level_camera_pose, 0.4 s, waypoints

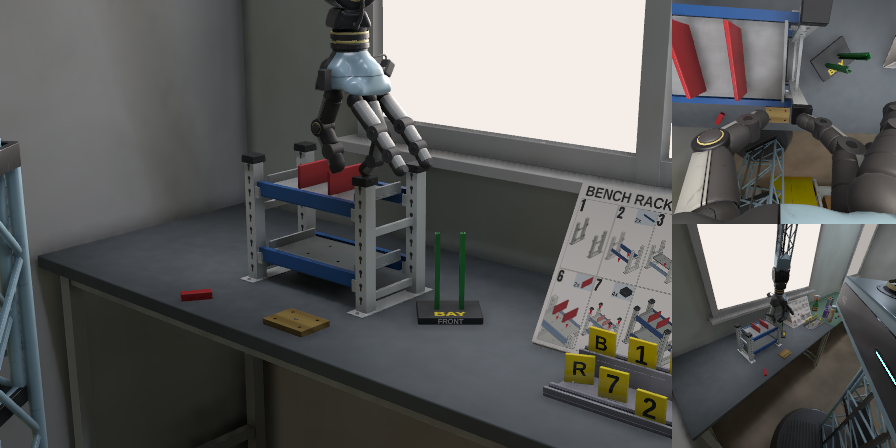R 21 359 1625, 1 100 0, 72 -1 -69, 37, tips 0 -33 176, 30 124 157, 0 27 175, -30 125 157. Camera 604, 0 27 96, 100 1 0
R505590656501600500572499431037t500500500i500500500m500500500r500500500

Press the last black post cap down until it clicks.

R504588657498600502573503431048m500512508r500500501
